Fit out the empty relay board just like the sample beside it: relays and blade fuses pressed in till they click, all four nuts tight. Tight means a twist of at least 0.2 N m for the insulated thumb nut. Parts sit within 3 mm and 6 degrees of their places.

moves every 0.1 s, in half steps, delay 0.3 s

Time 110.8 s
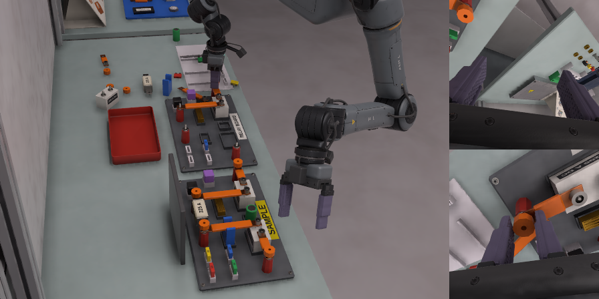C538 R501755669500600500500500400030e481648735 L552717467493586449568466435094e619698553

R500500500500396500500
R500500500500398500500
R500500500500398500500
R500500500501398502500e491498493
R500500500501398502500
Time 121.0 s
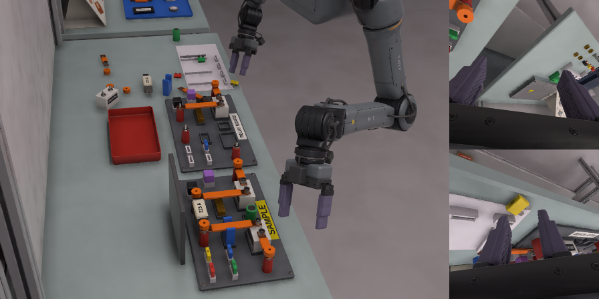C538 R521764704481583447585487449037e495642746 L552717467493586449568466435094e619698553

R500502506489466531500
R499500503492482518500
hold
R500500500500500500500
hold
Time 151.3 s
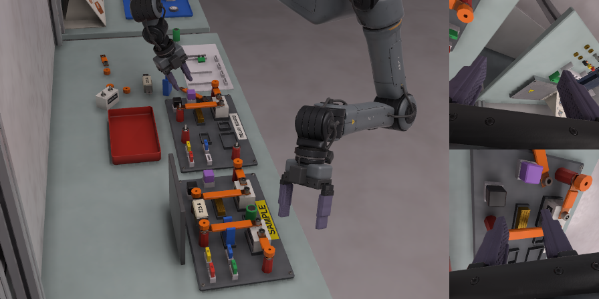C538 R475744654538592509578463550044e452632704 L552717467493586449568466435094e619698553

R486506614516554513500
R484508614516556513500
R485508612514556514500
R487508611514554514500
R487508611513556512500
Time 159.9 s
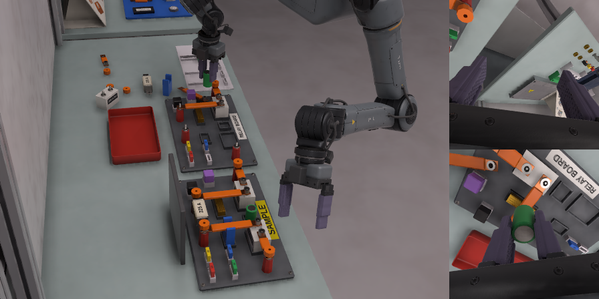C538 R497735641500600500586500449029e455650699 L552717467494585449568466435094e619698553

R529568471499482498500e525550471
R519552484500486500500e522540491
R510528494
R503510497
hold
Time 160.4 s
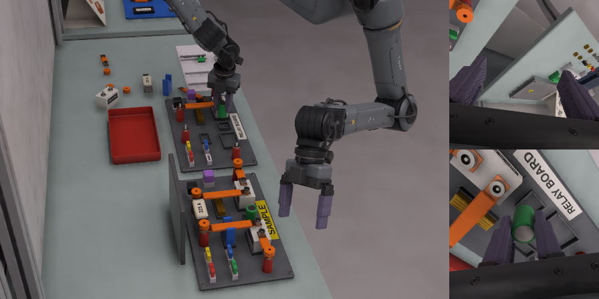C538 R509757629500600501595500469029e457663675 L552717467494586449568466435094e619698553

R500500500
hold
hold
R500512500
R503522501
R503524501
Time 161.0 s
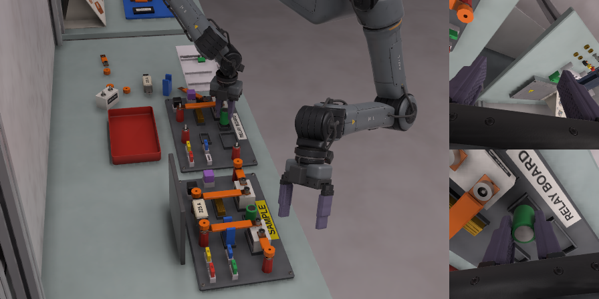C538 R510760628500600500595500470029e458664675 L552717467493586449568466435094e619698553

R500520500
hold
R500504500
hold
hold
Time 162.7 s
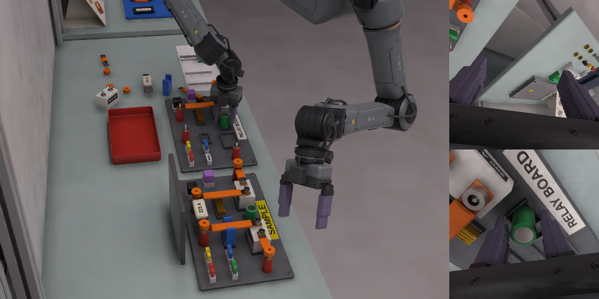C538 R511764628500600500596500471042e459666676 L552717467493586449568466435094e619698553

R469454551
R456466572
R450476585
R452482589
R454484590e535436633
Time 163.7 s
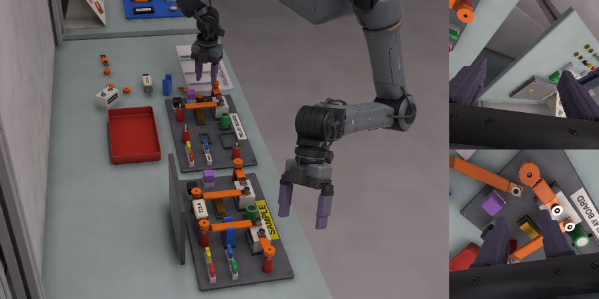C538 R492744661500600500596500471042e462641718 L552717467493586449568466435094e619698553

R488490602
R494490602
R502492601
R508492600e593448538
R515492602
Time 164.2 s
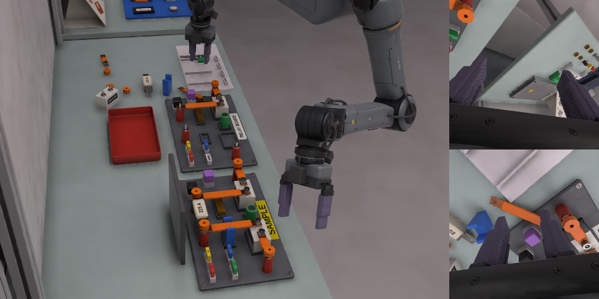C538 R487741689500600500596500471042e486624745 L552717467493586449568466435094e619698553

R522492601
R527492599
R531492597
R533492597e561462501
R536494593e556468499
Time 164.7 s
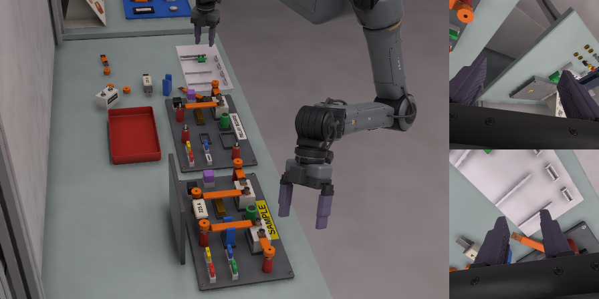C538 R491739717500600500596500471042e511609754 L552717467493586449568466435094e619698553

R534496583e540474497
R527496567e529482497
R515498537e514490498
R505500511
hold
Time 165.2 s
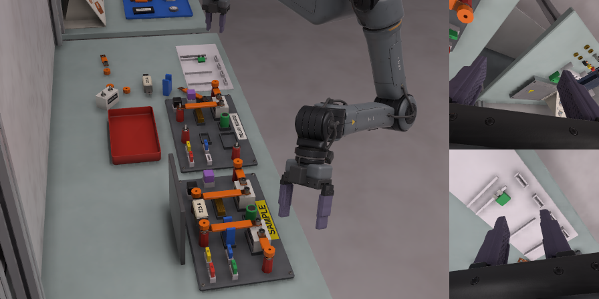C538 R500737742500600500596500471042e526599755 L552717467493586449568466435094e619698553

hold
B499500501
B493498510
B483494527
B473489544
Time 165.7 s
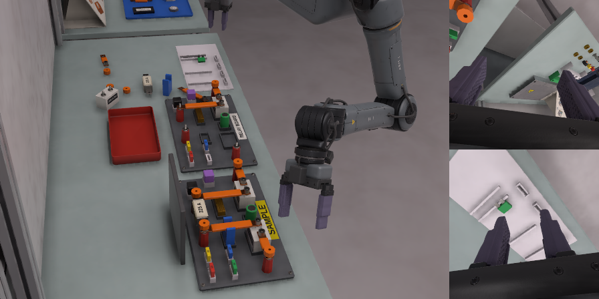C538 R501737745500600500596500471042e528597754 L552717467493586449568466435094e619698553

B466486556
B463486559
B466487555
B473489544
B483493528
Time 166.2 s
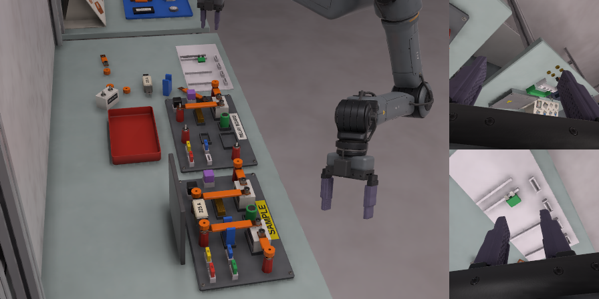C538 R493737744500600500599500485042e519597757 L583717477501586448576466445094e634698569

B494498511
hold
hold
hold
hold
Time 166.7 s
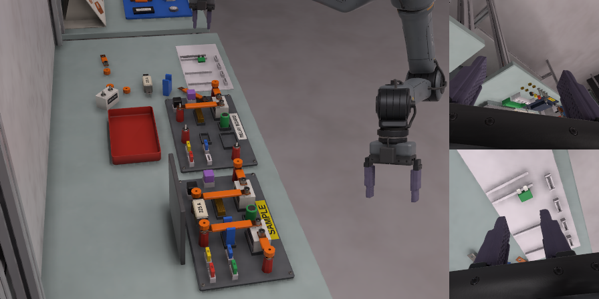C538 R486737744500600500600500496042e509597760 L607717489507586449582466454094e649698589

hold
R503520492521496503495
R504538483541490507500
R505544477547488508500
R506544485547490506500e392588459
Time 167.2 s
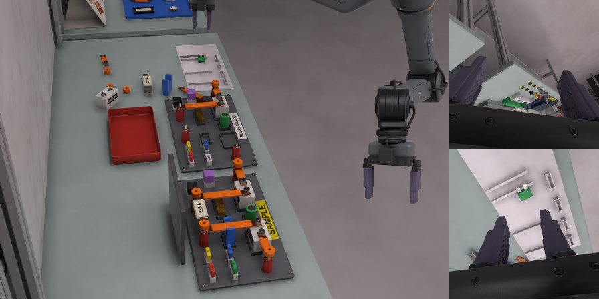C538 R486738744500600502600500496042e509597760 L607717488507586449582466454094e649698588

R505542489547490506500e379602435
R499536490543490507500
R499530490539492505500
R499530492537492503500e400614364
R501534490541492503500e433634357
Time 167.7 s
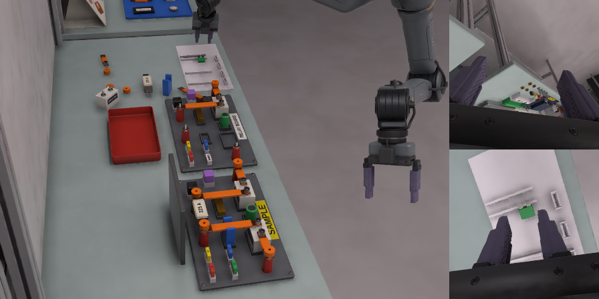C538 R488749739492590543600506508037e483617750 L607717488507586449582466454094e649698588

R506538487545494502500
R506538481547494502500
R507532479546494500500e509618334
R507524479542494501500e520592328
R498512482529496502500e521554382
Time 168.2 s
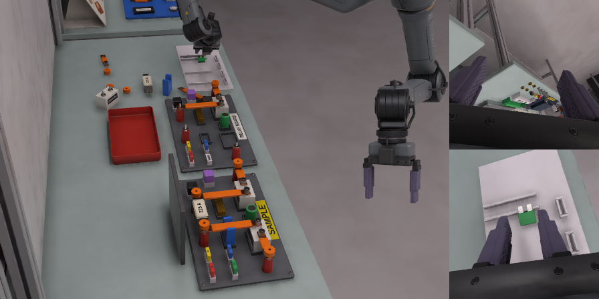C538 R488759736485568572598504517037e461650714 L607717488507585449582466454094e649698588

R499504492
hold
hold
R500500498500500500506
hold
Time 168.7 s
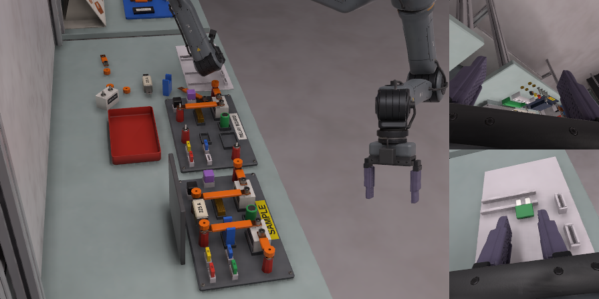C538 R489763733482548586598500521037e464669683 L607717489507586449582466454094e649698588

hold
hold
hold
hold
R500500502
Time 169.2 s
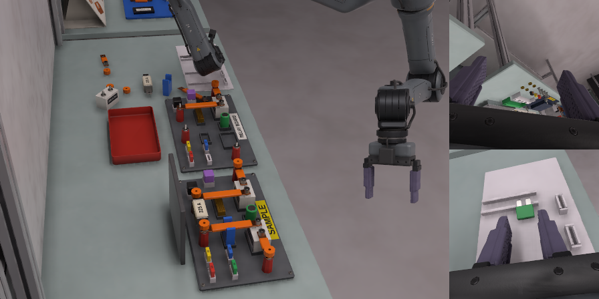C538 R489763732482548586598500521042e464669683 L607717488507586449582466454094e649698589

R498506514498498500500
R494514529496496499500
R493518537496496499500
R491520539
R492520533
R493516525
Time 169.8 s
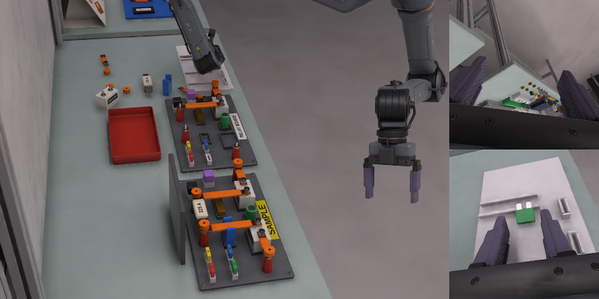C538 R488765737481549585597500522043e464669685 L607717488507586449582466454094e649698589

R498508512
R501502504
R500500500
hold
R500500500500500500460
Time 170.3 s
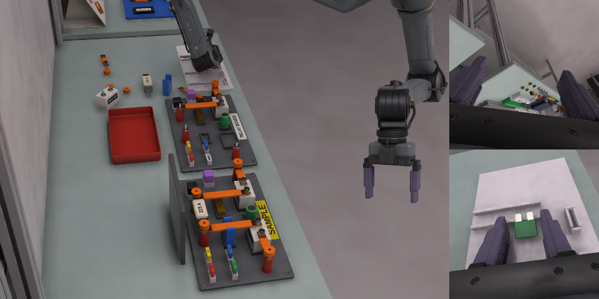C538 R486769743480550584597500523043e465670688 L607717488507586449582466454094e649698589

R500500500500500500460
R500500500500500500460
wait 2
R500500500500500500469
R500498498
R501482494
R502464484
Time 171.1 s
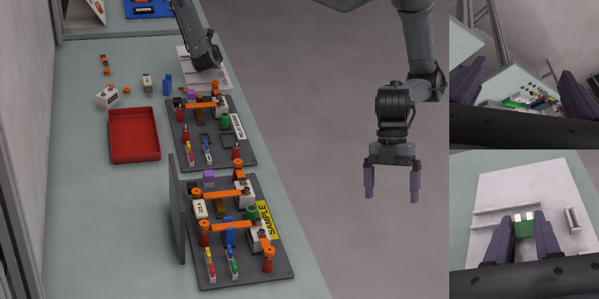C538 R486769743480550584597500523028e465670689 L607717488507586449582466454094e649698589

R501456458499500494500
R503458427498498484500
R506462404497498474500e473462465
R509464394495496464500e472456453
R508464390492494457500e472450455
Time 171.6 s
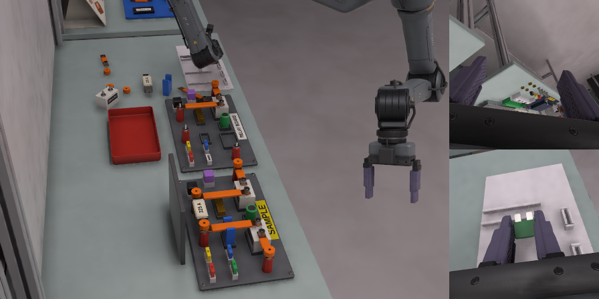C538 R486761737482551584597497523028e462666689 L607717489507586449582466454094e649698589

R508466390492492455500e475450461
R508468392490490455500e480448450
R510468390486490455500e482446452
R510470388484490456500e487452461
R508472390484490456500e490450457
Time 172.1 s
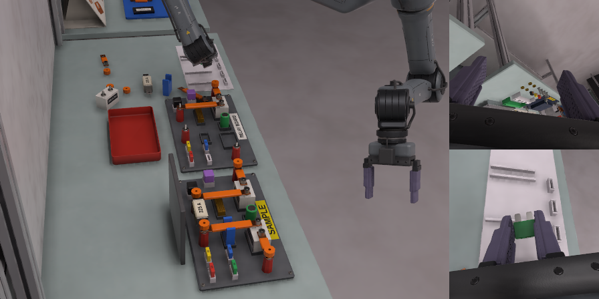C538 R489751707498561579588464530028e455654678 L607717488507586449582466454094e649698588

R510474388482490456500e494452454
R508474386481488458500e497462462
R508476388479488460500e500470466
R510478388477488461500
R510480386475486461500
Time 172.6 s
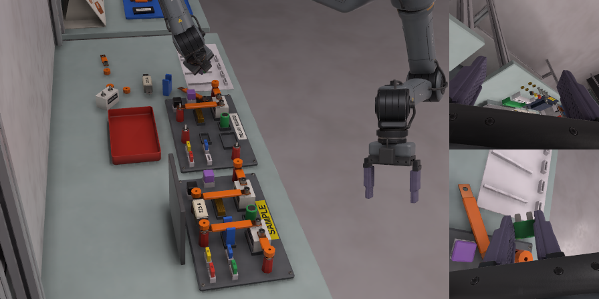C538 R491743676517570570563438547028e451640665 L607717488507585449582466454094e649698589

R510484386475486463500
R507488384473486465500
R507490384471486465500
R509494384469486466500
R509500384468486468500e522498451
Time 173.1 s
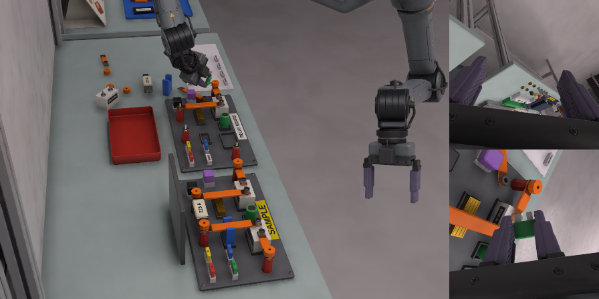C538 R494738645536574557531433568028e452634656 L607717488507586449582466454094e649698588

R509508384466486470500
R507514384464486472500
R508528388464486472500
R508540390462486475500
R508558402461486477500
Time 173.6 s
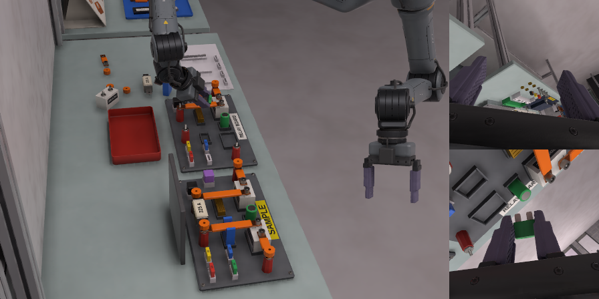C538 R496738612552575540501452588028e458634642 L607717488507586449582466454094e649698589

R507572414461486477500
R504574439465490482500
R503566461472492487500
R500546482483496494500
R499524492492498497500
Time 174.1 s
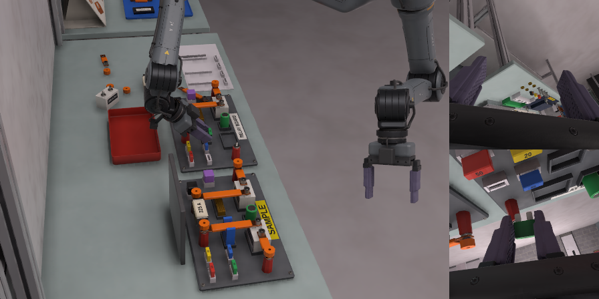C538 R498751585566572522481488597028e473646626 L607717488507586449582466454094e649698588

R498510498
hold
hold
hold
R496510501
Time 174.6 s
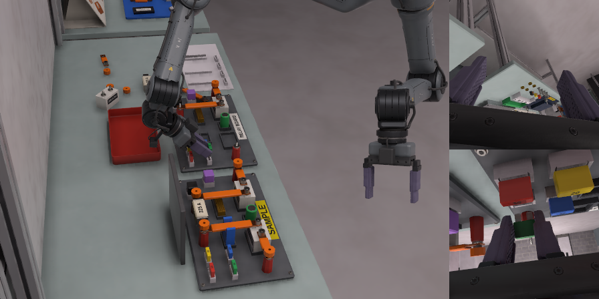C538 R498760581569571516477500597028e482655623 L607717488507586449582466454094e649698589

R494518501
R498520500
R500514500
R500508500
hold
hold
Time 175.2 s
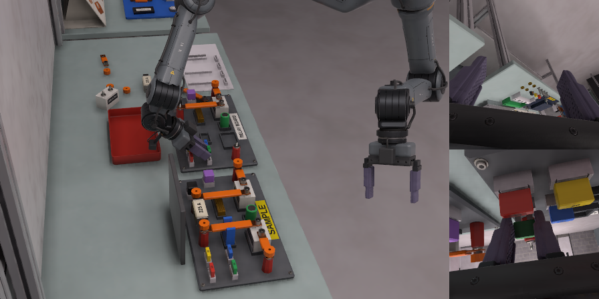C538 R497763581569570516477500597028e485659622 L607717488507586449582466454094e649698589

hold
R498508500
R498516500
R498520500500502502500
R498520500
R498518500499500504500
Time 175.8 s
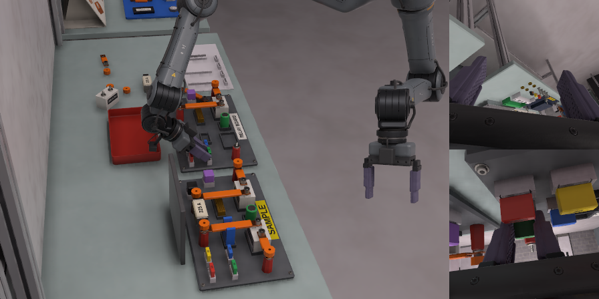C538 R498764581570570516477500597028e488661622 L607717488507586449582466454094e649698589

R498512500
hold
hold
R498504500
R498500500
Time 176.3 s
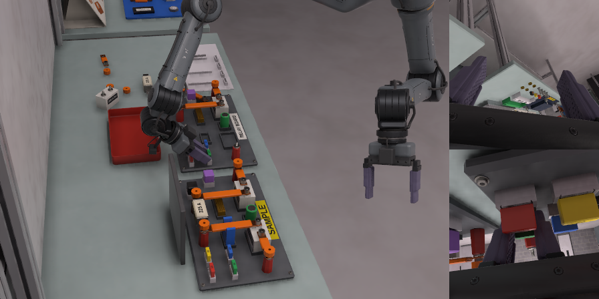C538 R498766581570569516478500598028e490663622 L607717488507586449582466454094e649698589

R498498500
hold
hold
R498498500500500500513
hold
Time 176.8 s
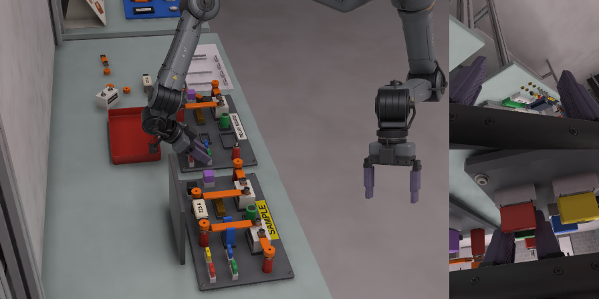C538 R498766581569570516478500598028e488662622 L607717488507586449582466454094e649698589

hold
hold
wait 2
R500474500
R498444502
R493426507500502502500
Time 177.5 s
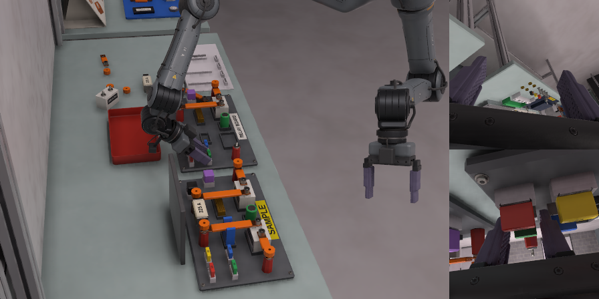C538 R497765581569570516478500598041e488661622 L607717488507586449582466454094e649698589

R492424519503502506500
R485434542503502510500
R476450564502504514500
R468468583502508518500
R465484591503508520500
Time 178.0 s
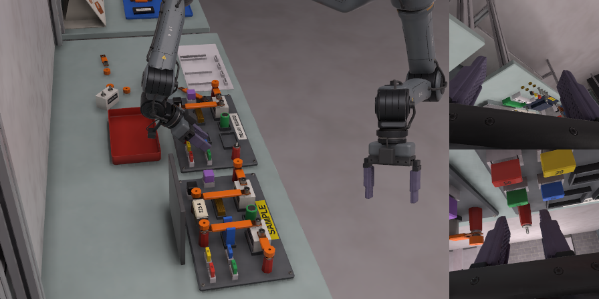C538 R497751583568572515479499598041e473648628 L607717488507586449582466454094e649698589

R464494595501508522500
R464502595501508522500
R464504595501510520500
R464508595501510520500
R464510597501510522500
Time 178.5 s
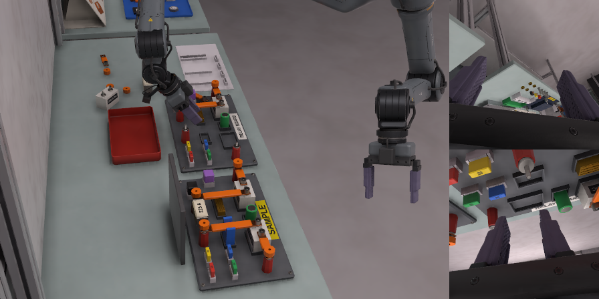C538 R488744606554583512486495599041e453637655 L607717488507586449582466454094e649698589

R464510595501508522500
R462512596501510520500
R462512594501510520500
R464514595499510520500
R464514593497510523500e523498604
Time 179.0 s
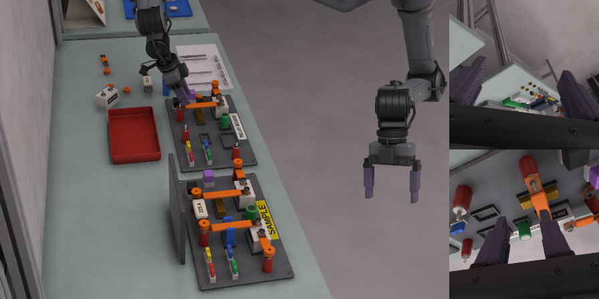C538 R478746632537593508497493600041e449633683 L607717488507586449582466454094e649698589

R464514595499510522500e529498599
R464514595499510520500e532488591
R464516593497510521500e540488594
R463518591497510521500e546492589
R468518583496510519500
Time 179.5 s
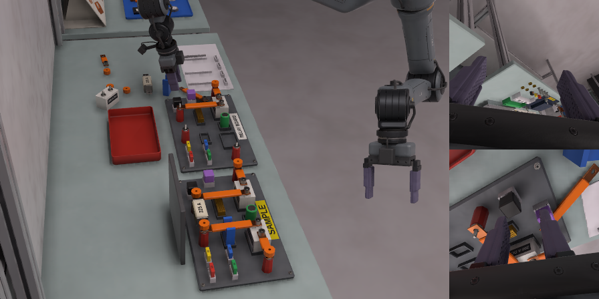C538 R468749658518598504508494600041e453631710 L607717488507586449582466454094e649698589

R474514566498508514500
R484508536499504508500
hold
hold
hold
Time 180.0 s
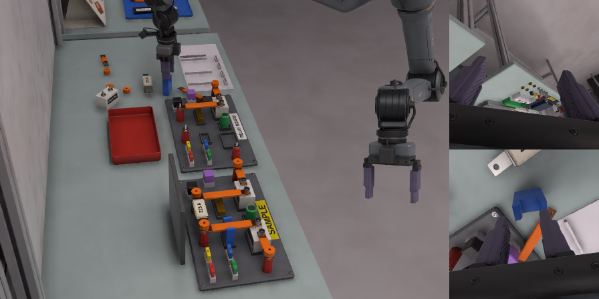C538 R459754681501600501517499598041e464628730 L607717488507586449582466454094e649698589

R500500500500500500519
hold
hold
hold
hold
hold
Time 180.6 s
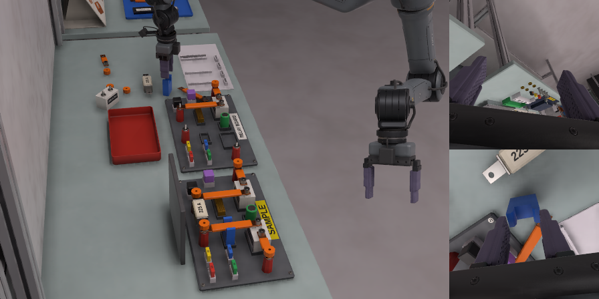C538 R458754683500600500518500598041e465628731 L607717488507586449582466454094e649698589

R500504498
R502522498
R502542500500498500500
R502542500
R500532500
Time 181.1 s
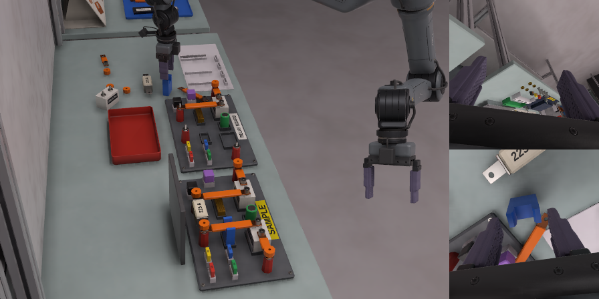C538 R458755683500600500518500598060e464628731 L607717488507586449582466454094e649698589

R500516502
R500504500
hold
hold
R500500500498500500460
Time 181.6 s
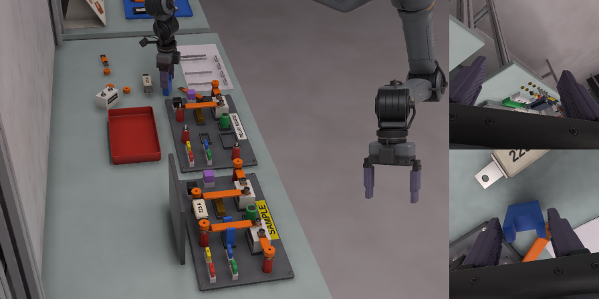C538 R458763683500600500517500599060e462632726 L607717488507586449582466454094e649698589

R500500500500500500460
R500500502500500500460
hold
hold
R502500500500500500460
R500500500500500500490
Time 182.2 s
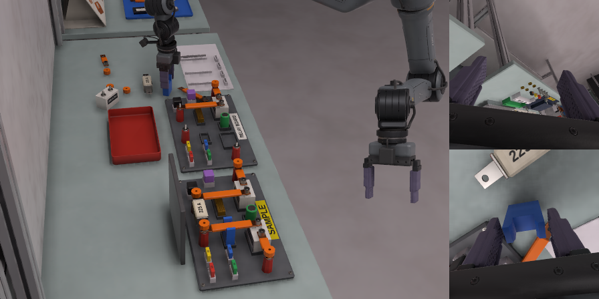C538 R458763683500600500517500599060e462632726 L607717488507586449582466454094e649698589

R500500500500500500490
R500482498500500500490
R501446496
R508422481500496500500
R519420459500492500500
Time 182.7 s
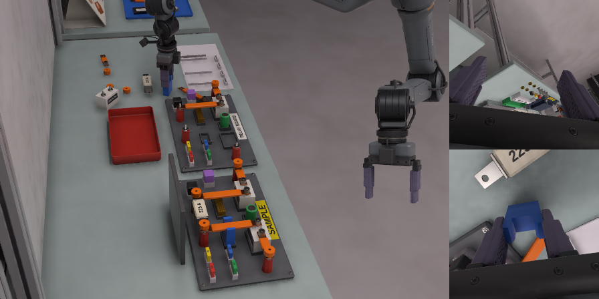C538 R458763683500600500517500599046e462632726 L607717488507586449582466454094e649698589

R532434435500488500500
R542450418502486500500
R547464409502486500500
R548476405500488500500
R548484405500488498500
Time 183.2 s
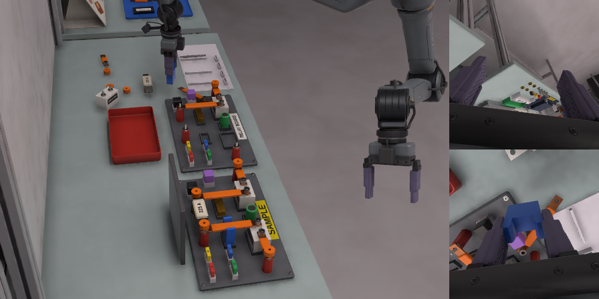C538 R464744672500600500510500599046e464627731 L607717488507586449582466454094e649698589

R548490403500486498500
R550496403500486500500e465524384
R550504403500486500500e474524374
R548510403500486500500e484526377
R548518405500486500500
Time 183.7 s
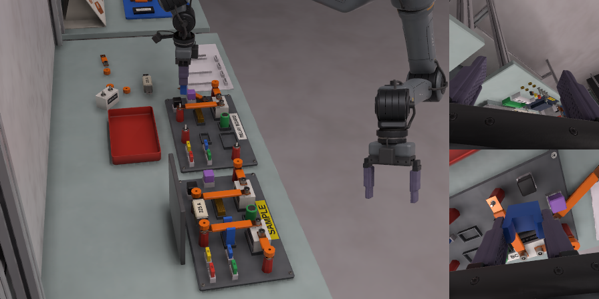C538 R478739643500600500496500600046e452634702 L607717488507586449582466454094e649698588

R549530409500488500500
R545544414500488500500
R537552427498488500500
R527552446498490500500
R516540470500492500500
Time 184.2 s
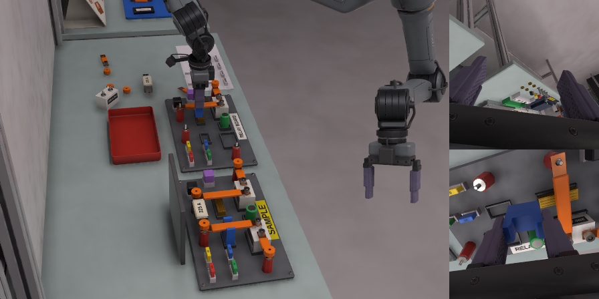C538 R490745620500600501485499599046e450641675 L607717488507586449582466454094e649698588

R506522485
R501508496
hold
hold
hold
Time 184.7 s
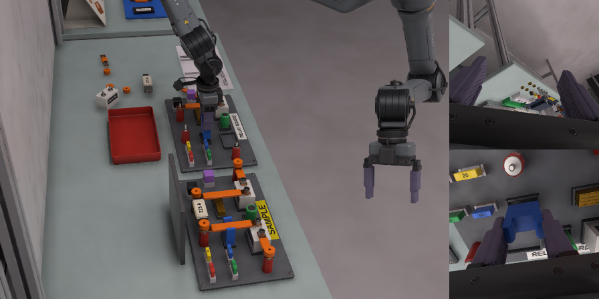C538 R496755609500600500478499598046e456650660 L607717488507586449582466454094e649698588

hold
hold
R498498498
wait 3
R500512502
R498524502
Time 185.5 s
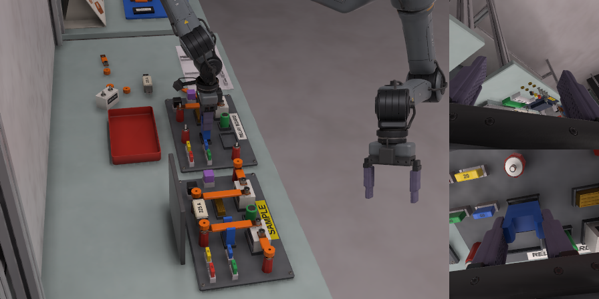C538 R495755609500600500478500598046e456650660 L607717488507586449582466454094e649698588

R500524500e504506498
R500520500e503504496
hold
R498504502500500500500
hold
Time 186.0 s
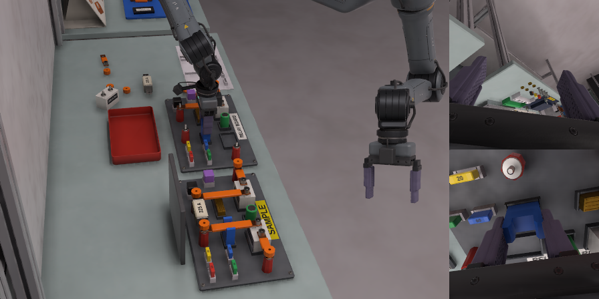C538 R495759609500600500478500598046e457652660 L607717488507586449582466454094e649698588

hold
R500502502500500500513
R500500502
hold
R500500500
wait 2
